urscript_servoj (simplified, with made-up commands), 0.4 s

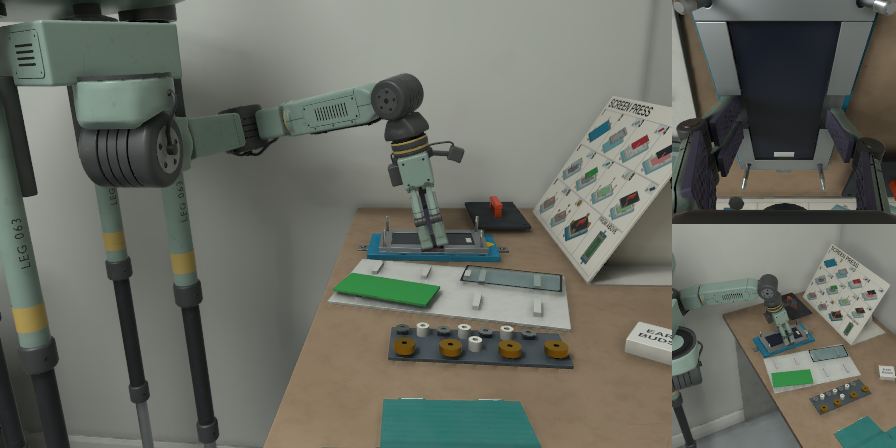R joints -118 86 80 118 96 88 -30, 493 401 35, 22 13 -97, -51 86 0, 75. Torso joints 605. Base. Camera 953 -424 339, -61 74 -29, 78 63 -4
servoj([-2.0651, 1.5062, 1.3947, 2.0646, 1.6732, 1.5344, -0.5242])
rq_move(95)
set_torso([0.605])
set_base([0.000, 0.000, 0.0000])

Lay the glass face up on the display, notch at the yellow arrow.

servoj([-2.0340, 1.5243, 1.3734, 2.0779, 1.6506, 1.5481, -0.5533])
set_base([0.000, 0.000, 0.0002])
